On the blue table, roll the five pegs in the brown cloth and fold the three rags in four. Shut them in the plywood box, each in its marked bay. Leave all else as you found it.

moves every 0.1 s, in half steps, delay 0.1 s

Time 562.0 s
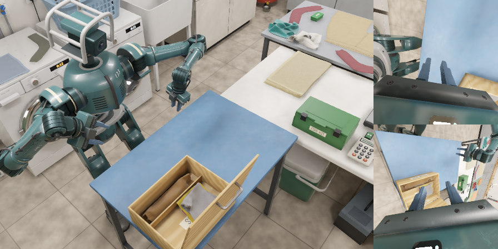C545 R419707444541576550539436566049e344716424 L478767541484598514572521434025e506721606

R461464504517518499500
R474476502511512499500
R489490501
R498496499502500501500
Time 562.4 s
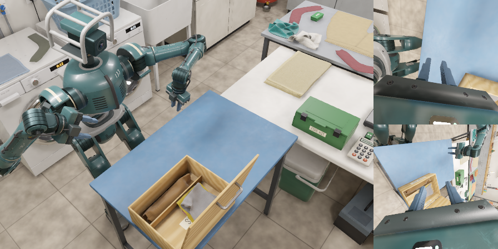C545 R412700445548571552547429553049e336716425 L478767541484598514572521434025e506721606

R500500500
hold
hold
B496497502
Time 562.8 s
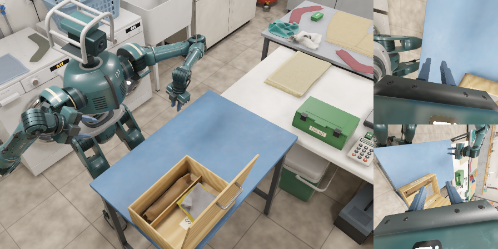C545 R412700445547571553547429553049e336716425 L478767541484598514572521434025e506721606

B488491506
B478484512
B470477516
B463472520
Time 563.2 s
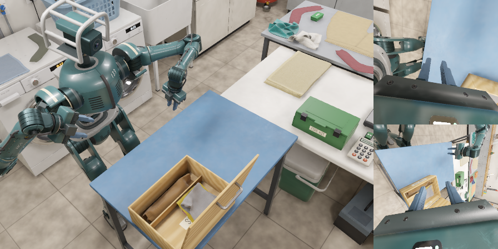C545 R408700446546571554545429554049e333716425 L471767544484598513574521436025e500721608

B458468522
B454465525
B452462526
B452462526
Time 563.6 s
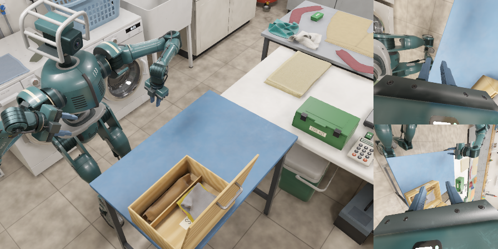C545 R392700449542571557542429557049e319716424 L449767551483598512578521441025e475721616

B452463526
B456466524
B459469522
B466474519
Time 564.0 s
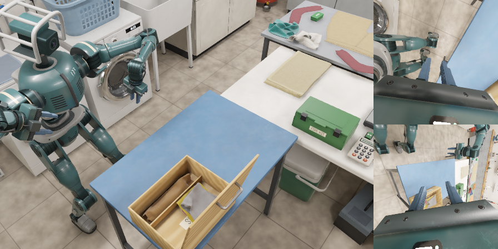C545 R375700451538571560537429560049e304716420 L424767557482598511582521447025e445721624

B473480515
B481486511
B489492506
hold
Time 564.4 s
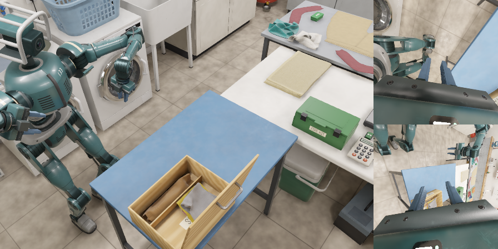C545 R365700452536571561535429561049e295716418 L411767560482598510584521450025e426721628

B500498501
B501495504
B500491507
B499488509
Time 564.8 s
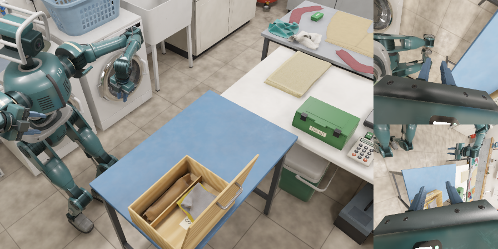C545 R366700452535571561534429562049e295716417 L410767559482598510585521451025e424721628

B498486511
B498483514
B498480516
B498477518
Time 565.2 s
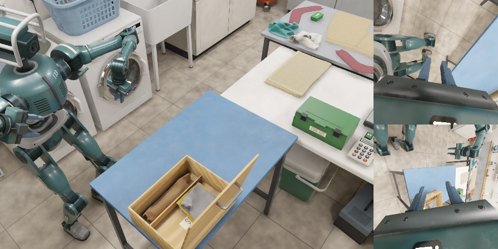C545 R366700448533571562532429563049e296716412 L406767557481598509586521454025e418721627

B499475519
B499473521
B498472523
B498469525
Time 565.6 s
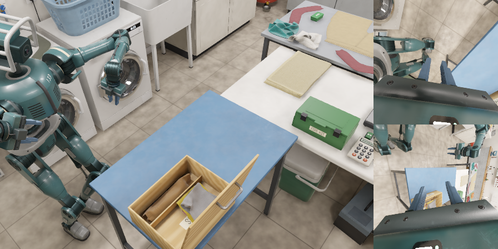C545 R366700442529571564529429565049e298716402 L400767553481598508589521459025e409721624

B498467526
B498465527
B498464529
B498462531
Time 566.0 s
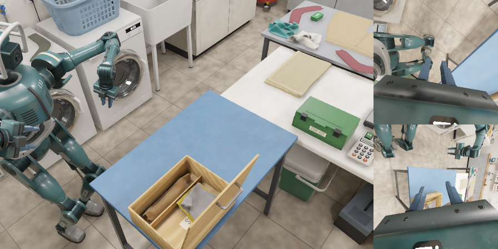C545 R366700434524571566524429567049e302716390 L392767548480598507592521466025e396721619

B498462531
B498460532
B498460532
B498459533
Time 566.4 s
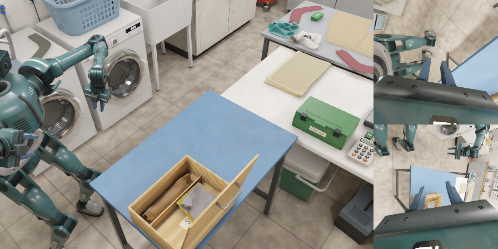C545 R368700426518571568517429569049e308716376 L383767541480598505594521474025e380721612

B498458533
B498458533
B498458533
B498459533
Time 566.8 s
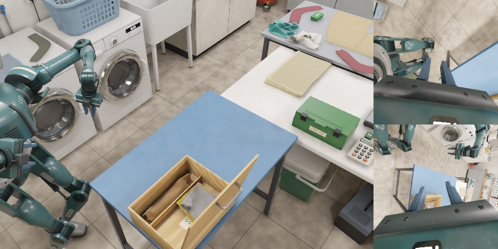C545 R371700416511571570511429570049e316716361 L374767533479598503596521484025e365721604

B498459533
B498460532
B498461531
B497461531
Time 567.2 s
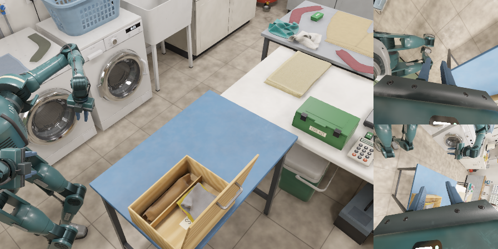C545 R374700408505571571504429571049e325716347 L367767524479598501598521493025e351721593

B497462530
B498464529
B499466527
B498468526
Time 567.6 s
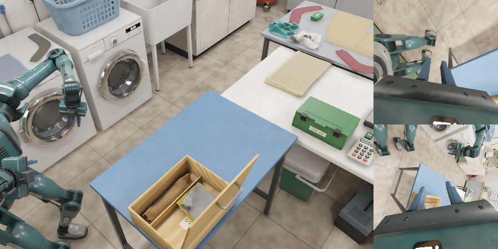C545 R378700400499571571498429571049e334716335 L360767515479598499598521501025e338721583

B498469524
B498472522
B499474521
B499477519
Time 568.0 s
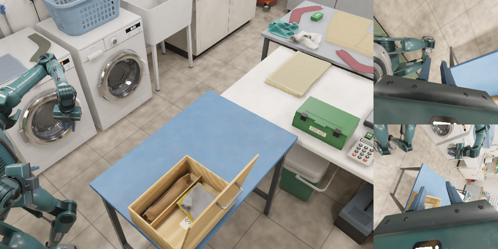C545 R381700394494571571493429570049e342716326 L356767508479598498597521508025e329721573

L500500500 B499479517
B498481515
B498483513
B499486511
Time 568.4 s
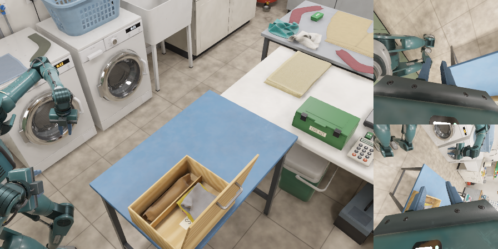C545 R384700390490571570490429570049e349716320 L353767503479598497597521513025e323721567

B500490508
B500493506
B499496504
B500498502
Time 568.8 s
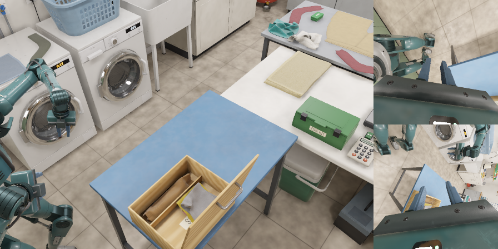C545 R385700389489571570488429570049e352716317 L352767500479598496597521515025e320721563

B501498501
B503495503
B504491507
B506487510
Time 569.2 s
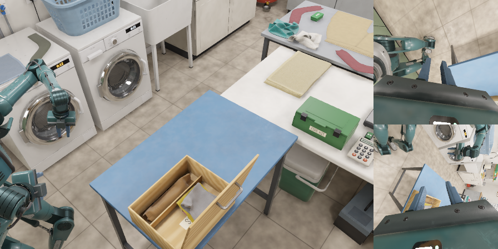C545 R387700388488571570488429570049e353716316 L353767499479598496597521516025e320721562

B508484512
B511481515
B512478518
B514475520
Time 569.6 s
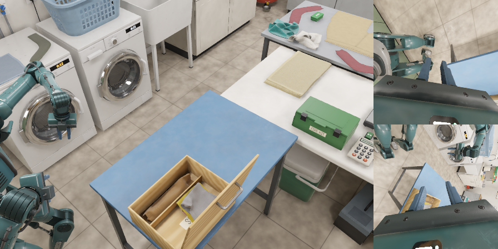C545 R393700386486571569485429569049e361716313 L355767496480598496596521519025e320721557

B515472522
B517470524
B518468526
B519466527
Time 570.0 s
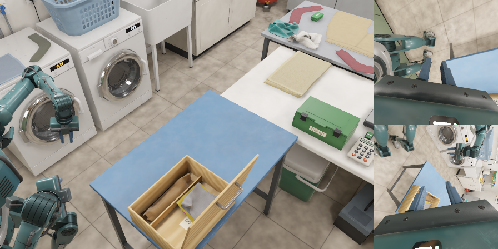C545 R404700382481571568480429568049e377716308 L359767490480598494594521526025e320721549

B519464528
R500500500 B521462530
B522461530
B522461531
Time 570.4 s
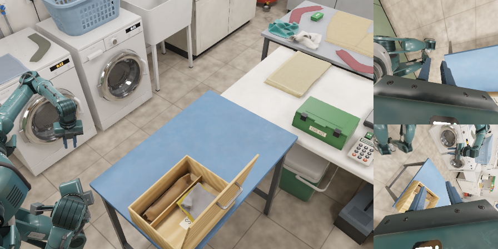C545 R419700379476571566475429566049e398716303 L365767482481598493592521533025e321721539

B522460532
B522460532
B523459532
B523460532
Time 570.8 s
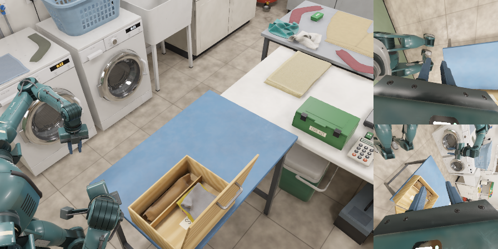C545 R436700377470571564469429563049e421716299 L372767475481598491589521542025e323721527

B522461531
B521462531
B520463529
B520464528
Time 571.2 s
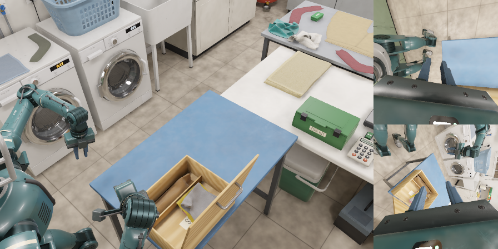C545 R452700376464571561463429560049e445716298 L380767468482598489584521549025e326721516

B519466527
B518468525
B516471524
B514474521
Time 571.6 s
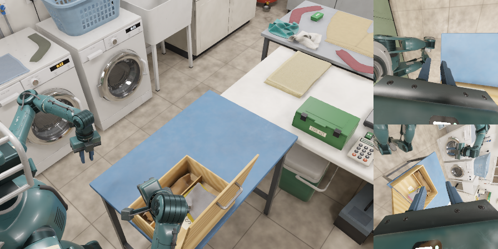C545 R466700377459571558459429557049e465716298 L387767463483598488580521556025e330721506

B513476519
B511479516
B510482514
B508486511
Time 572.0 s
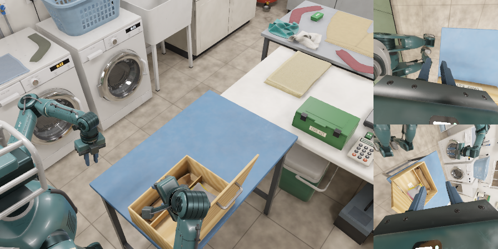C545 R476700378456571556456429555049e480716299 L392767459484598487577521560025e333721499

B506489509
B504492506
hold
B501499501
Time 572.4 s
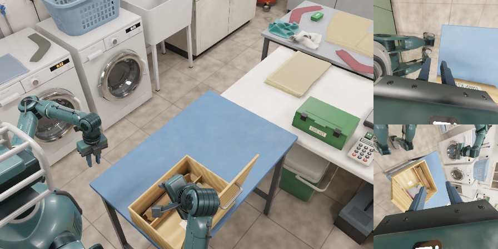C545 R480700379455571555455429554049e487716300 L395767458484598487576521562025e335721496

B500499501
hold
B501497502
B502496503
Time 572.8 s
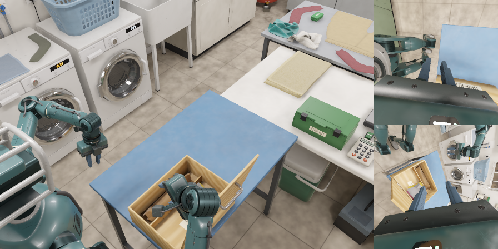C545 R480700379455571555454429554049e488716300 L395767458484598487576521562025e335721496

B503495504
B503495504
B503495504
B503494505
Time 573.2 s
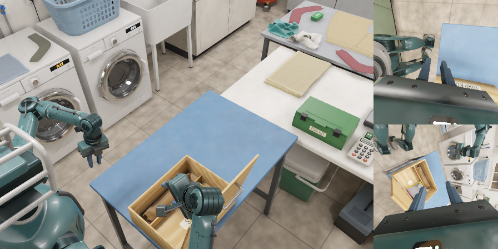C545 R482700379454571554454429553049e490716301 L396767458484598486575521563025e336721494

B504493506
B504492506
B505492506
B505491506
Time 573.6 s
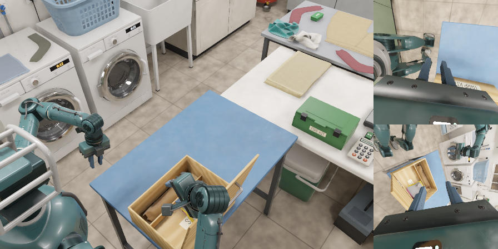C545 R485700380454571553453429553049e494716301 L398767457484598486574521564025e337721493

B505491507
B505491508
B505491508
B505490508
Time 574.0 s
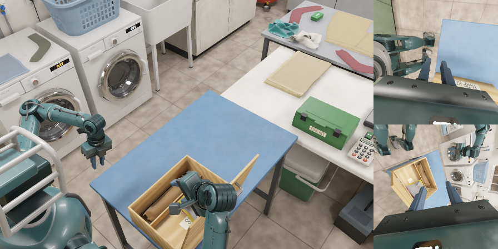C545 R489700381452571552452429552049e499716302 L400767456485598486573521565025e338721491

B505490508
B505490507
B505490507
B505490508
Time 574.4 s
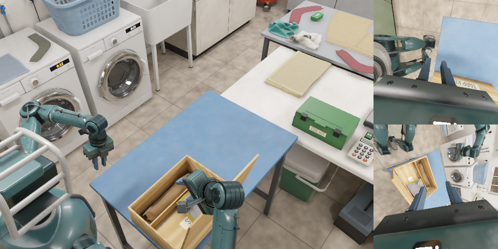C545 R493700381451571551451429551049e505716304 L402767454485598485571521567025e340721488

B505490508
B505491507
B505491507
B505492507
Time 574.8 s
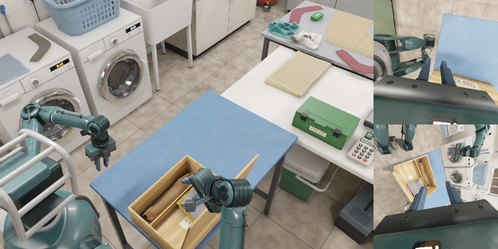C545 R496700382450571550450429550049e511716305 L404767453485598485570521569025e341721485

B504492507
B504492506
B504493505
B503494505
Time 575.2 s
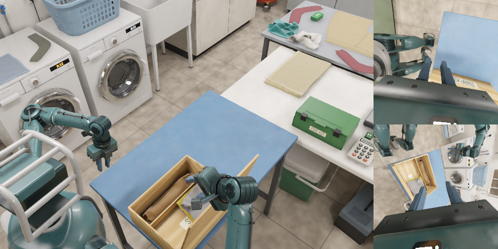C545 R499700383449571549449429549049e515716306 L406767453486598485568521570025e342721483

B503495504
B502495504
B502496503
B502496503
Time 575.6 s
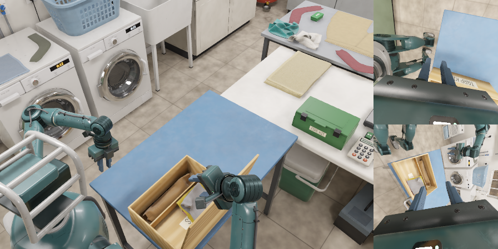C545 R502700384449571549448429548049e519716307 L407767452486598485568521571025e343721482

hold
B501498501
hold
hold
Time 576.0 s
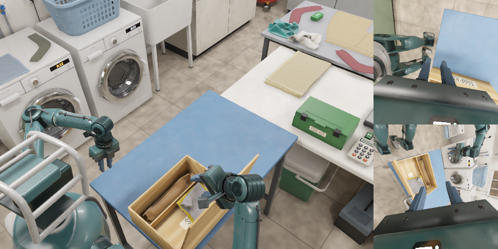C545 R503700384448571548448429548049e520716307 L408767452486598485567521571025e344721482

hold
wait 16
R509502499503500503500
R522504497506500506500
R542508493512498515500
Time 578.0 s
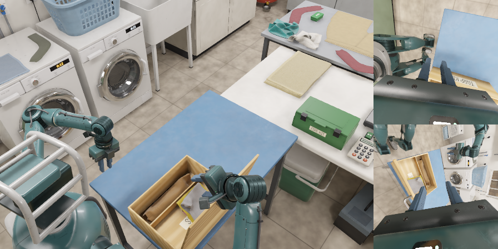C545 R504701384447569549449428547049e520716307 L408767452486598485567521571025e344721481

R558510492518498521497
R568514494521498524500
R570518494521500524497
R565526495521500524500
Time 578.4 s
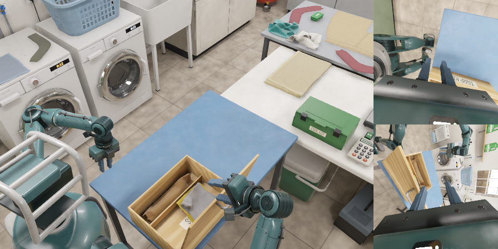C545 R516703383437554556460416536045e520721304 L408767452486598485567521571025e344721481

R558534497523500525500
R553544499523500525500
R549548500523500525497
R544552500523500525500
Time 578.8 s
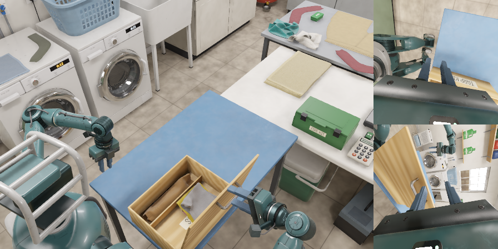C545 R527711382429532563476405522042e519727301 L408767452486598485567521571025e344721481

R541552503523500525500
R530554510523500525500
R518554517521500524500
R506554519521500524500
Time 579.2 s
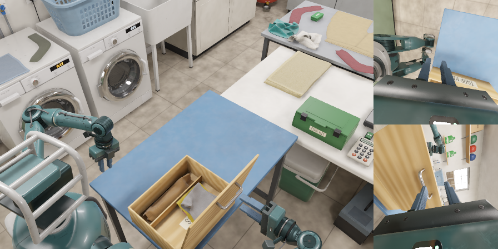C545 R535722383426507566495400505042e519734301 L408767452486598485567521571025e344721481

R500552519520500522497
R499540516515500518500
R499526510511500512500
hold
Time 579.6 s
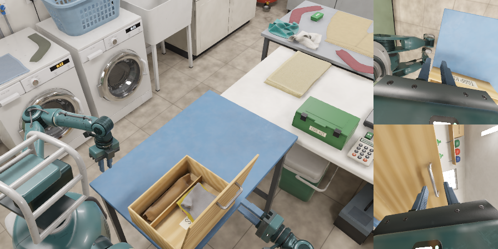C545 R535731387426488566509401492039e517747305 L408767452486598485567521571025e344721481

R499504502
R500500500
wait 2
R500500500
hold
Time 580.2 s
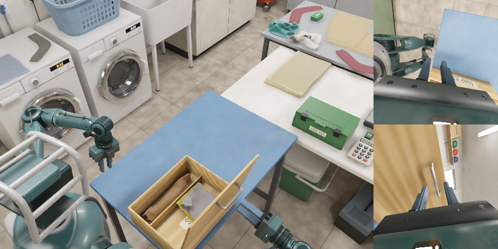C545 R535732387426486566510401491039e517750305 L408767452486598485567521571025e344721481

hold
R497500501e499508504
R497498503500500500497e498512506
R491500508e496514505
R488498511e497512503
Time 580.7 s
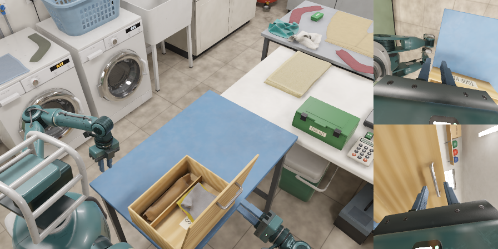C545 R534732388426486566510401491036e516751306 L408767452486598485567521571025e344721481

R488498511500500500497e497512503
R488496511500500500494e497512503
R487498513e496512505
R487498513e496512505
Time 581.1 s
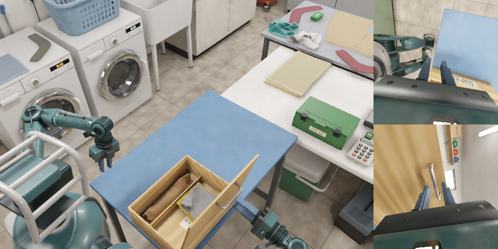C545 R532731390426486566510401491030e516753307 L408767452486598485567521571025e344721481

R488498511e496512505
R488498511500500500495e496514505
R488498511e496514507
R488498511e496514507
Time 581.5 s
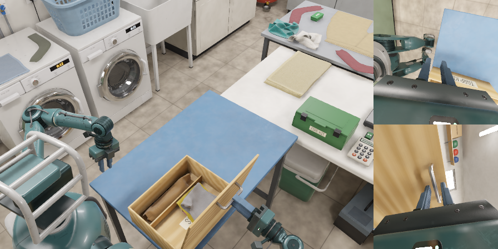C545 R529731392426486566510401491025e515756308 L408767452486598485567521571025e344721481

R491498508e496512507
R494500504e497512508
R499500504
R499500502
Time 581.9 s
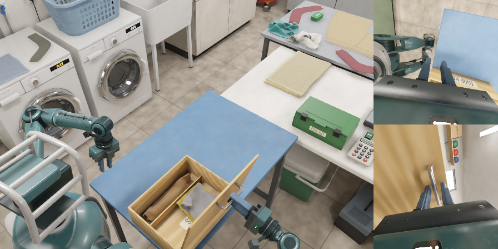C545 R527731394426486566510401491025e514759309 L408767452486598485567521571025e344721481

hold
hold
R500500500500500500494
hold
R500500500500500500494
